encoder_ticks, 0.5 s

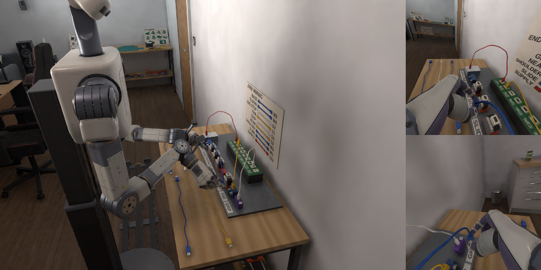R joints -2 4 -43 102 -55 -94 142, 455 -121 142, 71 1 -71, 1 -100 -1, 4, tips 14 33 125, 16 60 126, 7 45 63, -10 43 56, -22 42 51. L joints -6 12 -34 109 -48 -88 140, 457 202 144, 71 1 -71, 0 -100 -1, 4, tips 8 -32 124, 17 -58 125, 6 -45 62, -10 -43 56, -22 -42 51. Torso joints 886. Base. Camera 215 -961 850, 17 86 -48, 98 -22 -4
2025,2088,1559,3206,1427,977,3669,4,14,33,125,16,60,126,7,45,63,-10,43,56,-22,42,51,1976,2190,1662,3290,1496,1043,3635,4,8,-32,124,17,-58,125,6,-45,62,-10,-43,56,-22,-42,51,886,0,0,2048

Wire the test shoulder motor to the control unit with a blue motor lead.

2022,2092,1561,3212,1428,978,3668,0,16,45,121,17,48,122,7,45,63,-10,43,55,-22,42,51,1977,2187,1658,3290,1492,1040,3634,0,12,-43,121,18,-49,122,6,-45,62,-11,-43,56,-21,-41,51,886,-1,119,2048
